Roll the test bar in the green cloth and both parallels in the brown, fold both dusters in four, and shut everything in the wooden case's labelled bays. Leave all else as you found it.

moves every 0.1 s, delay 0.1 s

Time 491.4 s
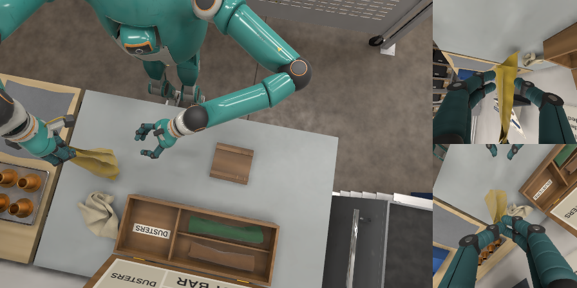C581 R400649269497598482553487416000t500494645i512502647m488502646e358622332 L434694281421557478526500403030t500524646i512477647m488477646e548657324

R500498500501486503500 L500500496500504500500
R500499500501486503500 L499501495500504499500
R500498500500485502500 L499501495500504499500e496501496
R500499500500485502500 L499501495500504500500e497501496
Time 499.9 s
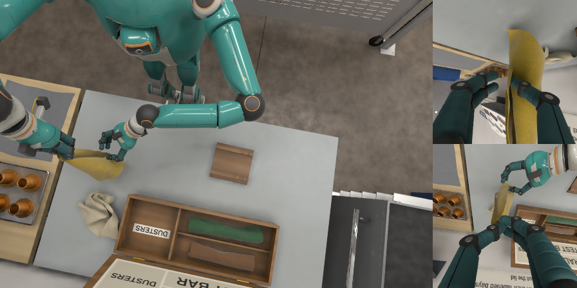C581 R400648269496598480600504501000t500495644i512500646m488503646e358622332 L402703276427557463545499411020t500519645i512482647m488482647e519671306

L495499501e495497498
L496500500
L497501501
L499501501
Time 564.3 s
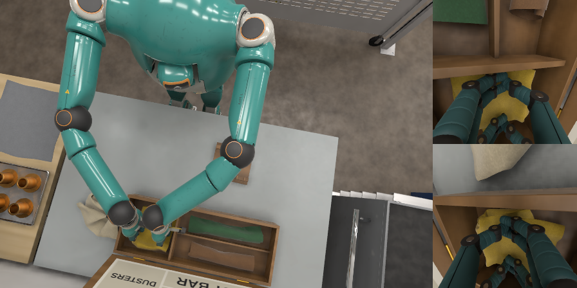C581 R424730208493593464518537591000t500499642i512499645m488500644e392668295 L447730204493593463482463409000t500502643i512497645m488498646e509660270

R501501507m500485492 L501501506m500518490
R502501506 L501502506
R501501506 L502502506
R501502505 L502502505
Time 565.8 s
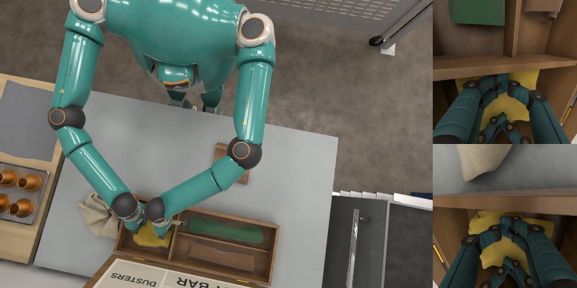C581 R425732213493593464518537591000t500499642i512499645m488499644e386668296 L448731209493593463482462409000t500500643i512499644m488500645e513658270

R501501504 L501502504
R501501504502500500500 L501502504502500500500
R500501504 L501501503503500500500
R500501503502500499500 L501502503503500499500
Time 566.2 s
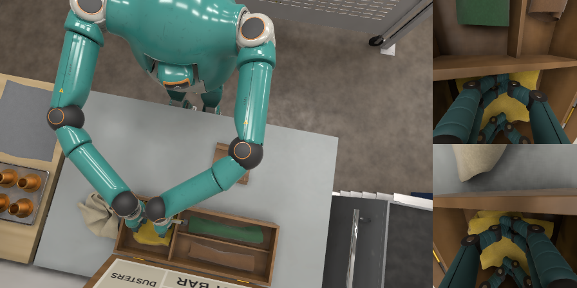C581 R425732215493594466518535592000t500499642i512499645m488499644e386668296 L449731211493594465482465408000t500500643i512499644m488500645e514658270

R500501503502500499500 L500502503502501499500
R501501504502500500500 L500501502502501500500m500516491
R501501503502500500500 L501502502502500500500
R501501502 L501502501502500500500
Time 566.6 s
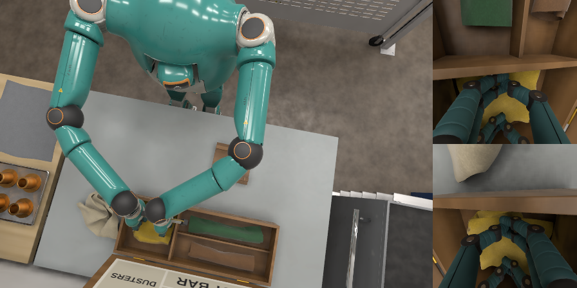C581 R425732217494595468519533593000t500499642i512499644m488499644e385668296 L449731212493595468481468407000t500500643i512499644m488500645e513658270

R500501502
R500501502501499500500 L500502501501500499500
hold
R500501500 L500502500501500500500
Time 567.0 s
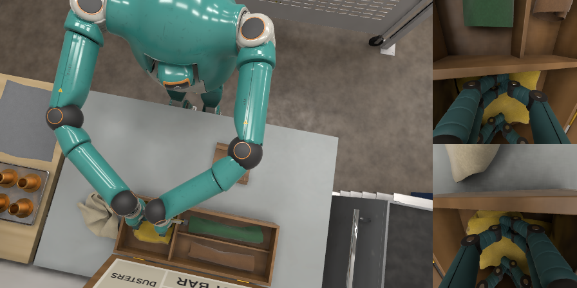C581 R425732217494595469518531593000t500499642i512499644m488499644e385668296 L449731212494595470481469407000t500500643i512499644m488500645e513658270

hold
hold
R500498499 L501499501
R500496498500501500500 L501497502499500500500
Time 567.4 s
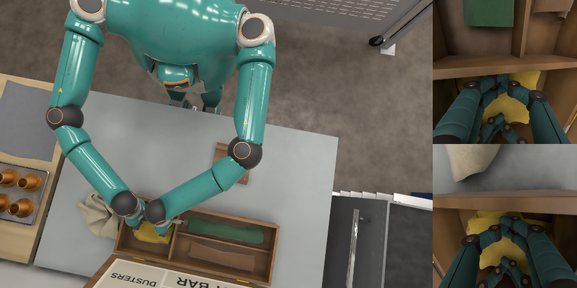C581 R425732217494595469518531593000t500499642i512499645m488499644e385668296 L449731212493595470481469407000t500500643i512499644m488500645e513658270

R500495497499501500500 L501496501498499500500
R500494495498501500500 L500495499498499500500
R499496493497500500500 L499496496498500500500
R498498491497500501500 L498498493497500500500
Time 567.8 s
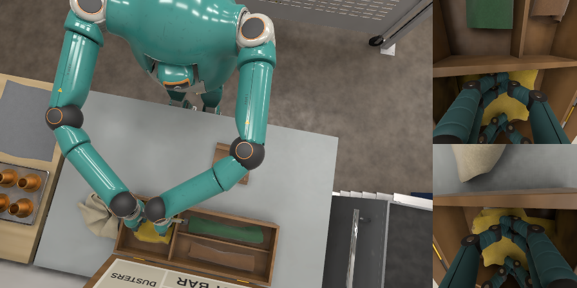C581 R425730216494595468519532593000t500499642i512499645m488499645e385667296 L449729212494595468482467407000t500500643i512498644m488500645e514657270

R497500491498500501500 L498499490497500501500
R498500490498500500500 L498499489497500501500t500484491i500511494m500513493
R498500490497500500500i500486492m500486492 L498500489
R499501490t500513492i500490494m500490494 L498501490498500500500t500486492i500510495m500511494
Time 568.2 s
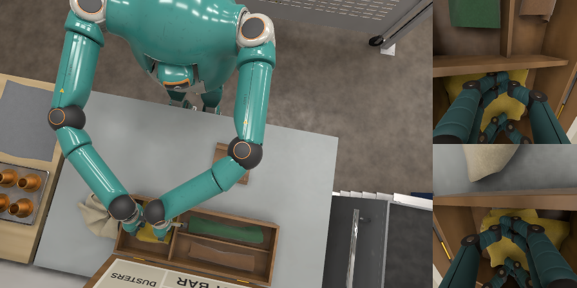C581 R424729212493593464519536591000t500499642i512499645m488499645e387667295 L449728208493593464482463409000t500501643i512498645m488500645e513657270

R499501491498500501500t500507496i500495497m500495497 L498501491t500493496i500504498m500505497
R499500491t500501499i500499499m500499499 L498501491498500500500t500498499i500501500m500502499
R498500490498500500500t500509495i500492496m500492496 L498500491t500502500i500498501m500499500
R498501490t500518488i500484491m500485491 L499500490498500500500t500503500i500498501m500499500
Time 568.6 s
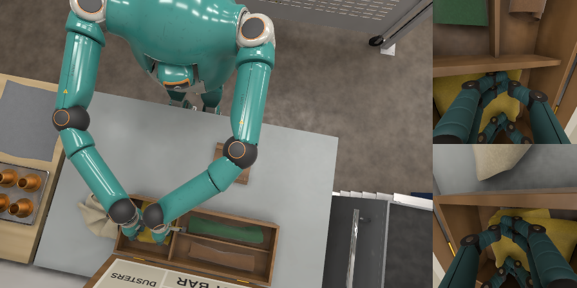C581 R423729207492592462518539590000t500497643i512501645m488501645e390667295 L448728204493592462482461410000t500502644i512496646m488498646e510659270

R498501491499500500500t500519488i500483491m500484491 L498501491t500493495i500505497m500507496
R499500491498500501500t500519489m500484491 L498501491499500501500t500483490i500513493m500515492
R499500492t500518489m500485492 L498500492498500501500t500479487i500516491m500518490
R498501493 L499500493
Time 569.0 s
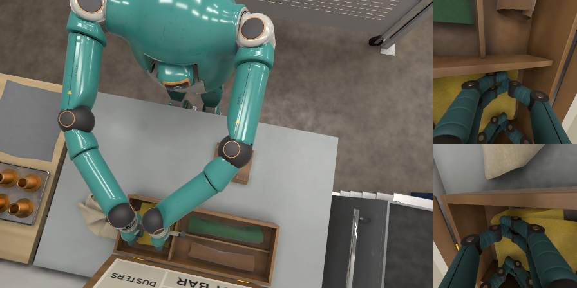C581 R423729203492591460518541589000t500499642i512499645m488499644e394668294 L447728200492591460483459410000t500501642i512497645m488499645e507660271

R499501495499500500500 L499500495i500515492m500517491
R500500497 L499501497t500481489i500515492m500517491
R499500498 L500501498
hold
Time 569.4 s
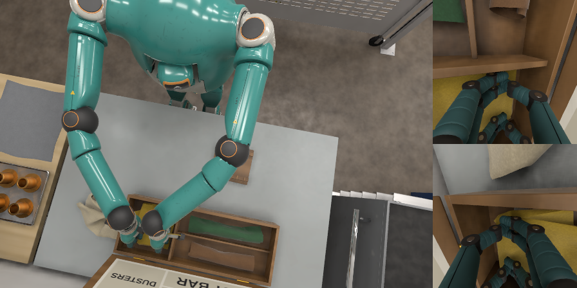C581 R422729202492591459518542589000t500499642i512499645m488499644e397668294 L446729198492591459483458411000t500499642i512498644m488500645e505661271

L500500500t500482488
hold
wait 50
L500500499499500500500
R500501499499500500500 L499500498
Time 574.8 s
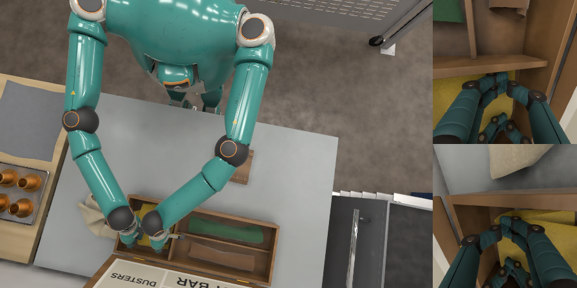C581 R422729201492591459518542589000t500499642i512499645m488499644e397668294 L446729198492591459483458411000t500499642i512498645m488499645e505661271

R500501498498500500500 L499500497499501500500
R499502497 L498500497498501500500
R499501495499500500500 L499501496
R500501495499500500500 L499501495499500500500
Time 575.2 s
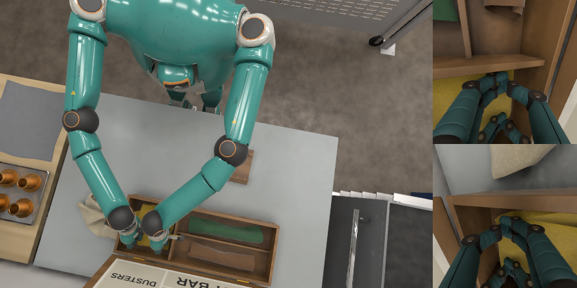C581 R422730200492590457518544588000t500499642i512499645m488499644e397668294 L446729196492590457482456412000t500499642i512498645m488499645e504661271

R500500495 L499500495499500501500
R499500496499500501500 L499500496
R499500497 L500500497499500500500
R500500498499499500500 L499500498
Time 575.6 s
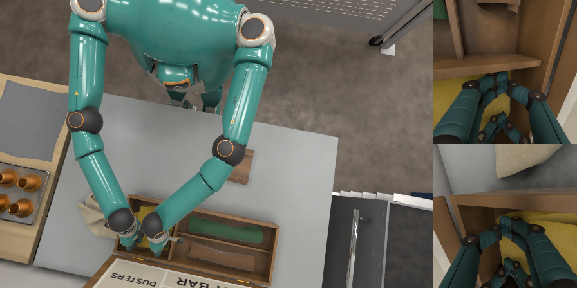C581 R422730198491589456518545588000t500499642i512499645m488499644e400668294 L446729194491589456482455412000t500499642i512498645m488499645e503662272

hold
hold
L500500500
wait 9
R500500499
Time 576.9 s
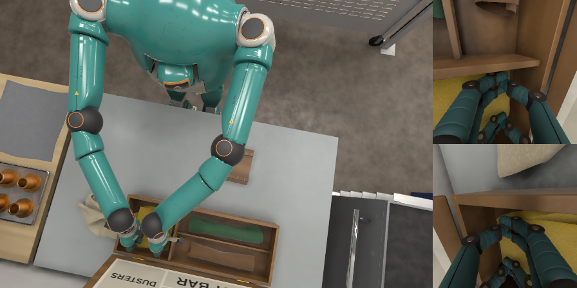C581 R422730198491589455517545587000t500499642i512499645m488499644e400668294 L445729194491589455482455413000t500499642i512498645m488499645e502662272

hold
R500500500
hold
hold
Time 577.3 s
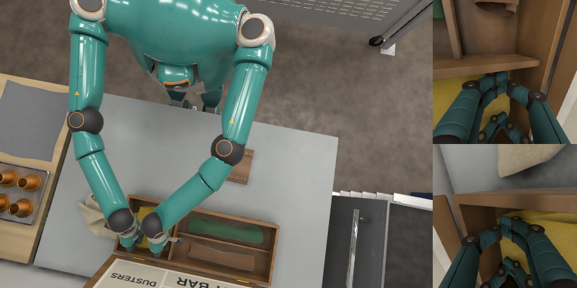C581 R422730198492589455517545587000t500499642i512499645m488499644e400668294 L445729194491589455482455413000t500499642i512498645m488499645e502662272

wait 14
R500494500t500515491i500487493m500487493 L500494500t500484490i500513493m500515492
R500486500501501500500t500502497i500500498m500500498 L501487500501500500500t500497496i500503497m500504496
R500478500t500485502i500514501m500515501 L502479501t500513501i500490501m500489500
R500474502502500500500t500480503i500521502m500517502 L502475502502500500500t500519503i500485502m500485501
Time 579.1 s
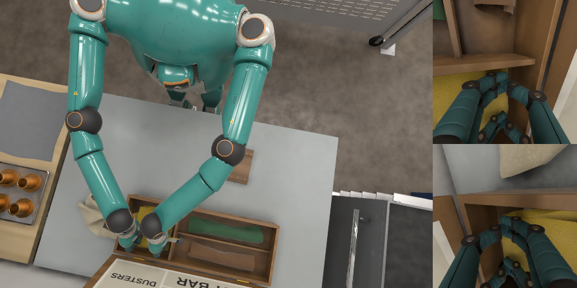C581 R421728198491589456517545588000t500499642i512499645m488500644e400667293 L445727194491589456482455413000t500499643i512498645m488499645e502661272

R500471506503500499500t500479504i500520502m500517502 L503472505503499499500m500485502
R501471509503500499500i500513501m500513501 L503473509504500499500
R501473513504500500500m500508501 L504474512504500499500
R501473515504500500500e485482501 L506475514503500500500
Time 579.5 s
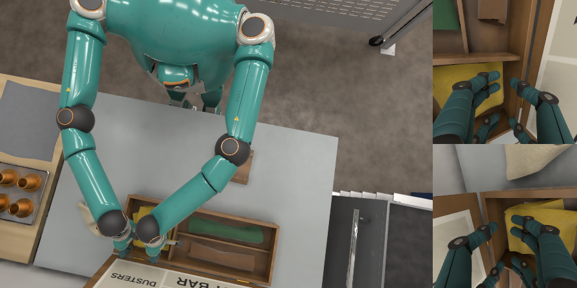C581 R422715200492591459518542589024t500478645i512520646m488518646e396661293 L447715196492591459482458411017t500518645i512483646m488484646e505654271

R501478517504500499500e484485502 L507479515503500500500t500501500
R500483518504500499500 L507483517504500499500
R499486519505500499500 L507485518504500499500
R498489521505500499500 L508488519505500499500
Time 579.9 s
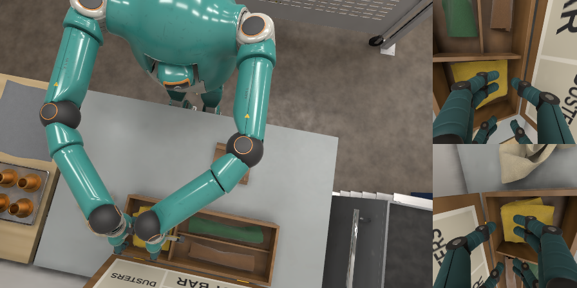C581 R422705207493593464519537591029t500476645i512522646m488522647e390655294 L449705203493593463482463409020t500519645i512482647m488482647e512647270

R497490524505500499500 L510488520505500499500
R495490526506500499500 L511488522505500499500
R493492528506500499500 L511490524504499499500
R493494529505500499500 L512493526504499499500
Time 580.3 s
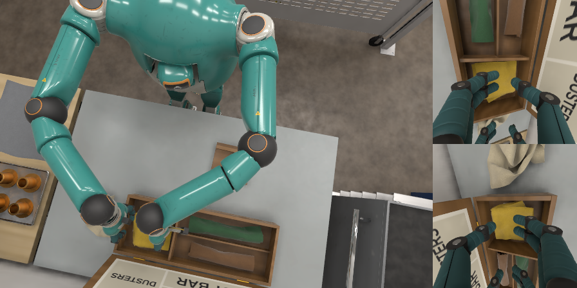C581 R421701216494595470519531593029t500476645i512522646m488522647e382653296 L453701211494595469481468407020t500519645i512482647m488482647e520642270

R493495527505500499500 L512495524504500499500
R493496523505500499500 L510497521504500500500
R495499518 L507499516503500500500
R497500513502500500500 L505500511
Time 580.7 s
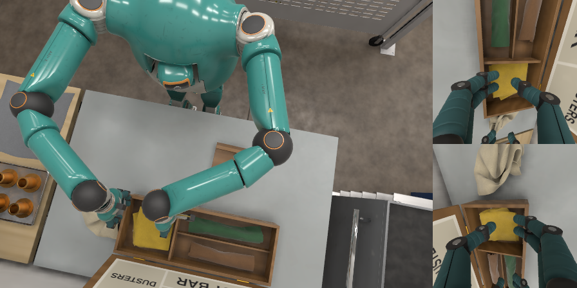C581 R418699229495597478520523595029t500476645i512522646m488522647e373652299 L458698222495596474481474405020t500519645i512482647m488482647e528639271

R498500506 L503500505
L501500501501500500500
R500500500
hold
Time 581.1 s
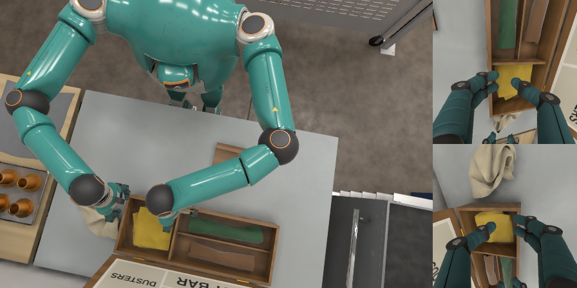C581 R417699233496598479519521596029t500476645i512522646m488522647e370652301 L460697225495597475481475405020t500519645i512482647m488482647e530639271

Rt500503500i500498500m500498500
R498500500500503499500t500504499m500496499
R496500501501507498500t500502500m500498500
R494500502501512498500t500505499i500497499m500496499e496497502
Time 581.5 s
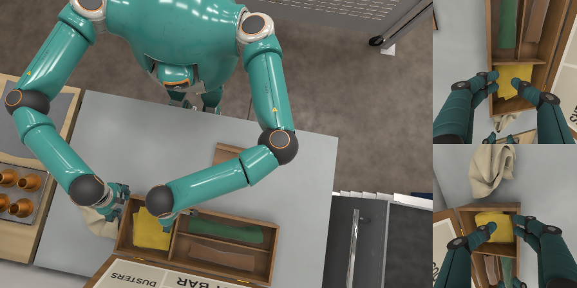C581 R417699233496598479521521595026t500478645i512521646m488521647e370652301 L460698225495597476481475405020t500519645i512482647m488482647e530639271

R492500502500515498500t500499500i500501500m500501500
R491500502500516497500t500499500i500500501m500501500
R491501503500517497500t500498501
R492501503500517497500
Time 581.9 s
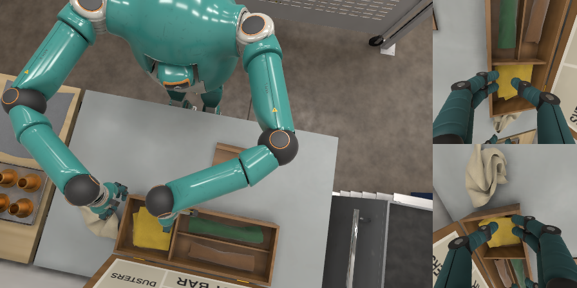C581 R414699234495598481541519589024t500479645i512520646m488520646e368652302 L460698225495597476481475405020t500519645i512482647m488482647e530639271

R492500502501516497500
R492500502501516497500
R492501503500516497500
R492501503500516497500
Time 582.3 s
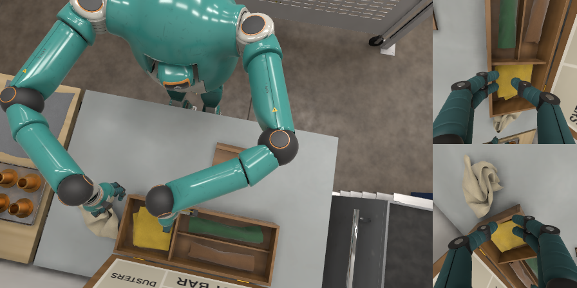C581 R410699235495598482563517576024t500479646i512520647m488520646e366653303 L460698225495597476481475405020t500519645i512482647m488482647e530639271

R492500502501517497500
R492500502501517497500
R493501502500516497500
R493501503500516497500
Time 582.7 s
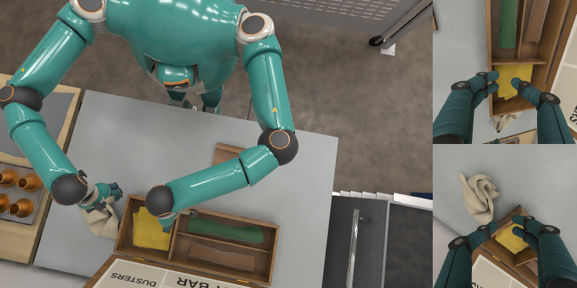C581 R407699236496599484580513559024t500479646i512520647m488520646e364653304 L460698225495597476481475405020t500519645i512482647m488482647e530639271

R493501503500516497500
R493501502500517497500
R493501502501517497500
R493501502501516497500e496498503
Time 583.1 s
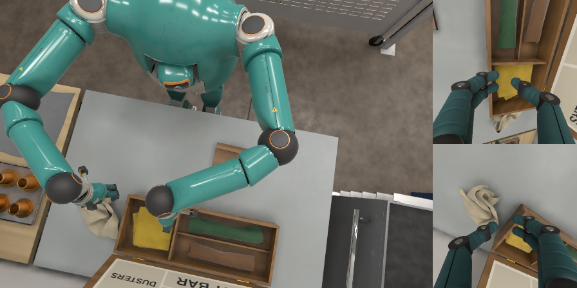C581 R404699237496599485591509540024t500479646i512520647m488520646e361654305 L460698225495597476481475405020t500519645i512482647m488482647e530639271

R494501502500516497500
R494501502499516496500
R494502503499516494500
R493502502499516494500 L500500500
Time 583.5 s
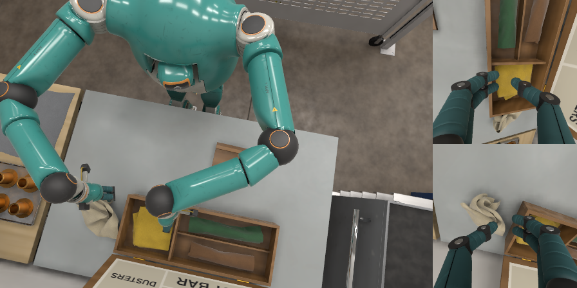C581 R402700238498599486598505517024t500479646i512520647m488520646e359655307 L460697225495597476481475405020t500519645i512482647m488482647e530639271

R493502502499515494500
R494504503499515493500
R495504503498515493500
R494505502498515494500
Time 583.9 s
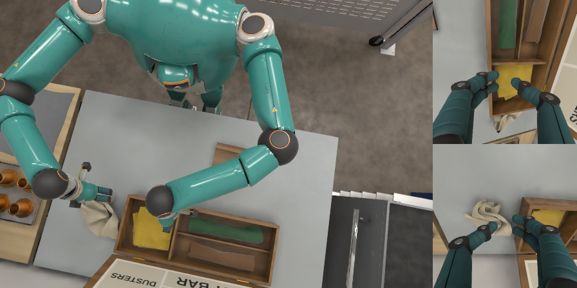C581 R399701239504599484599494491024t500479646i512520647m488520646e355657310 L460698225495597476481475405020t500519645i512482647m488482647e530639271

R494505502499515494500
R494506502499515494500
R495506503499516493500
R495507503498515493500
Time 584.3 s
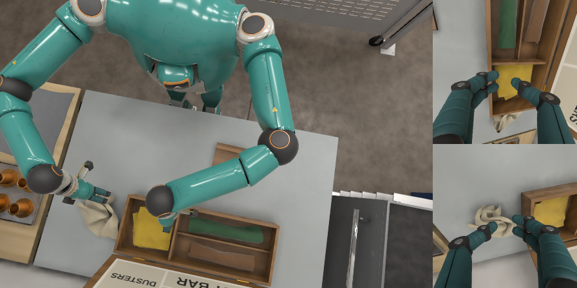C581 R396703240509598480594485468024t500479646i512520647m488520646e351660314 L460698225495597476481475405020t500519645i512482647m488482647e530639271

R494508503498515494500
R495508502499515494500
R495508502499515494500
R495509502498516494500e491504511
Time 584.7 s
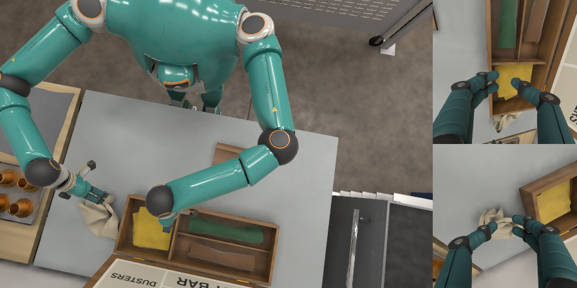C581 R394707241513596475582475449024t500479646i512520647m488520646e347663319 L460697225495597476481475405020t500519645i512482647m488482647e530639271

R496509502498515493500
R496509502499515493500
R496510503499515493500
R496510502498516494500
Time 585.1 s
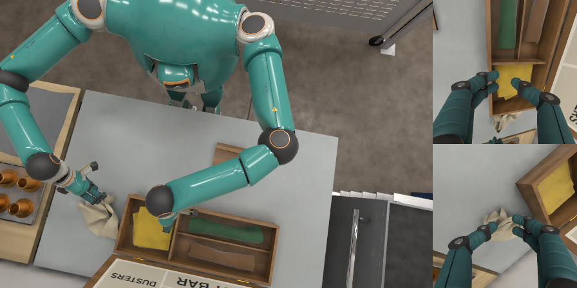C581 R392710242516594469565467432024t500479646i512520647m488520646e343665323 L460697225495597476481475405020t500519645i512482647m488482647e530639271

R496509502498515494500
R496509502499513494500
R497508502499511495500
R498505501499509497500
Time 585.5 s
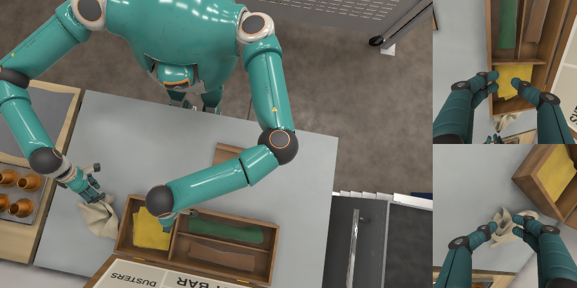C581 R390714243517591464546460421024t500479646i512520647m488520646e340669327 L460698225495597476481475405020t500519645i512482647m488482647e530639271

R499503501499506498500
hold
R500501500
hold
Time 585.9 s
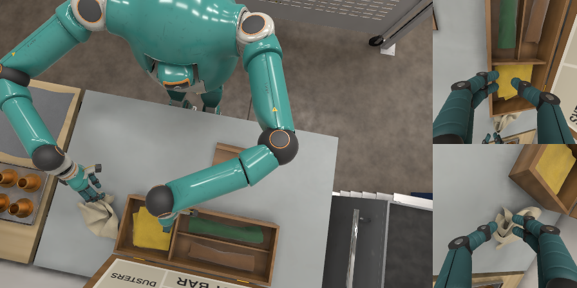C581 R390716243517590461536457417024t500479646i512520647m488520646e339670329 L460697225495597476481475405020t500519645i512482647m488482647e530639271

hold
R501501501499499503500t500502499i500498499m500499500
R502502503497498506500t500507498i500494498m500496499
R505503505495497509500t500503499i500498499m500499500
R506505505493497512500t500507498i500495499m500495499
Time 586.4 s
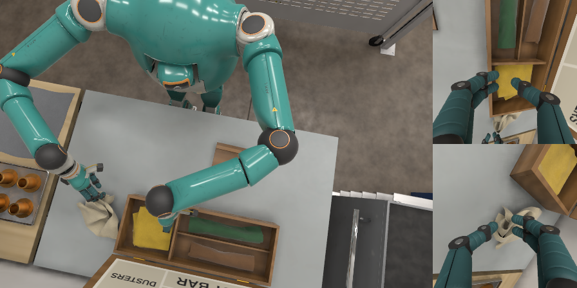C581 R390716243515590460538457418023t500480645i512519647m488520646e340670329 L460698225495597476481475405020t500519645i512482647m488482647e530639271

R507506505492496513500t500498501i500501501m500499501
R506506504493496513500t500502500i500498500m500498500
R505507503493496513500t500497502i500502501m500501501
R506507502492496513500t500498501
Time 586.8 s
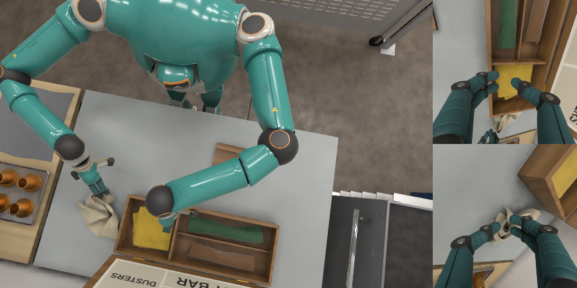C581 R393719245500587450552458426016t500484645i512516646m488517646e340671328 L460698225495597476481475405020t500519645i512482647m488482647e530639271

R506508502492496513500
R505508501492496513500
R504509500493497512500
R505510499493497512500e508506492
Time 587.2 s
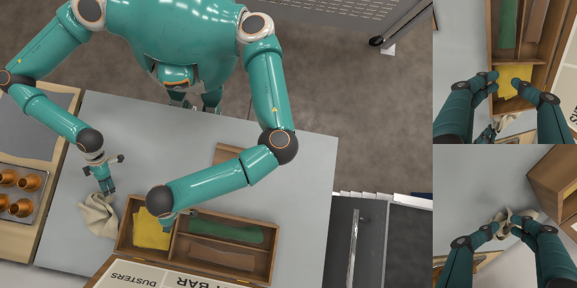C581 R394722246486579440564461434018t500482646i512517647m488517647e342674326 L460698225495597476481475405020t500519645i512482647m488482647e530639271

R505511498493496513500
R505511498492496513500
R504510498493496512500
R503509498495497509500
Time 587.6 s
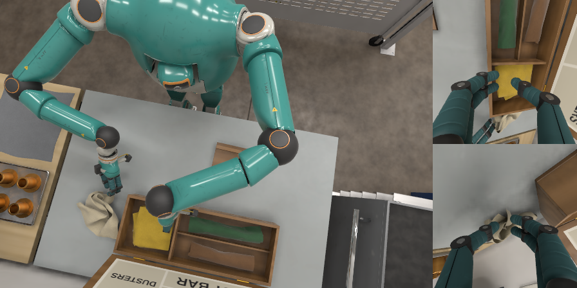C581 R396726245476568431574467442018t500482646i512517647m488517647e346677323 L460698225495597476481475405020t500519645i512482647m488482647e530639271

R502507498496498507500
R502505499497499505500
hold
R500501500
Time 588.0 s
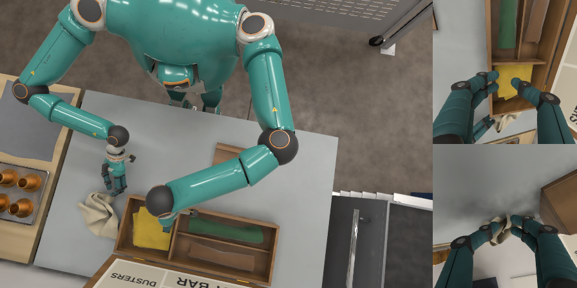C581 R397729244471561426580473446018t500482646i512517647m488517647e348681322 L460698225495597476481475405020t500519645i512482647m488482647e530639271

hold
hold
R499501498
R499502496
R498503494
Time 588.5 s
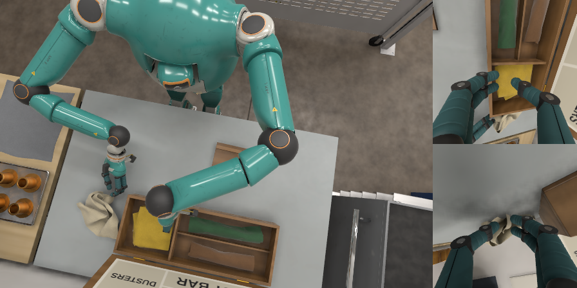C581 R397729243471560426580473446018t500482646i512517647m488517647e349681322 L460697225495597476481475405020t500519645i512482647m488482647e530639271

R497503493
R497503492
R498503492
R498502492
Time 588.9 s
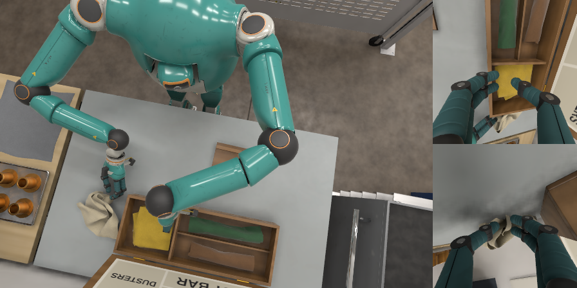C581 R396731241471561426580473446018t500482646i512517647m488517647e349681321 L460698225495597476481475405020t500519645i512482647m488482647e530639271

R497502492
R498501492499499500500
R498501493
R499500495500500500500
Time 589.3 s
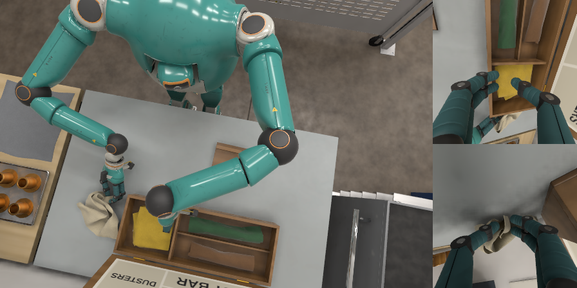C581 R395731238471560426580473446018t500482646i512517647m488517647e350681321 L460698225495597476481475405020t500519645i512482647m488482647e530639271

R499500497
hold
hold
R500500500
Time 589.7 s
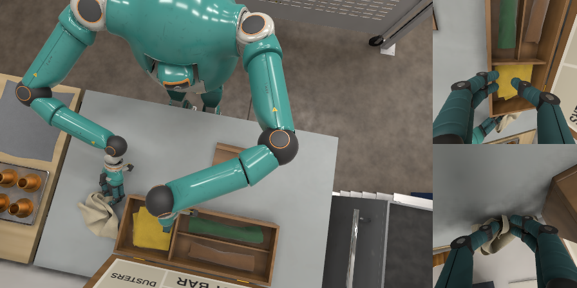C581 R395731236471560426580473447018t500482646i512517647m488517647e350681320 L460698225495597476481475405020t500519645i512482647m488482647e530639271

hold
Rt500504500i500496500m500495500
Rt500505500i500495500
Rt500505500i500495500m500494500
Rt500505500i500495500m500494500
Rt500505500i500495500m500494500
